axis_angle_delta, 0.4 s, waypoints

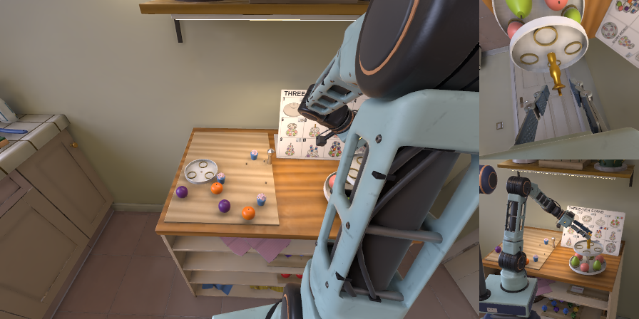R 377 -354 253, -9 -83 -54, 99 -10 0, 52. Base. Camera 2 122 620, 73 -11 -67, -15 -99 0

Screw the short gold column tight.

position: -0.2 -0.4 0.2; rotation: 0.83 0.02 0.55 25.6
